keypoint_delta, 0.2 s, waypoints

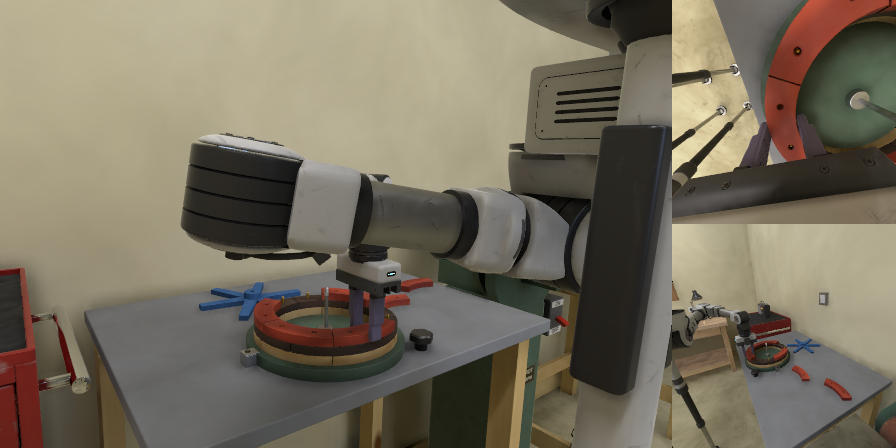R 56 283 704, 0 100 0, -59 0 81, 37. Base. Camera 351, 0 15 99, 100 -3 0

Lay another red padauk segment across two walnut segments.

R500500500508500490492500511 B500500500
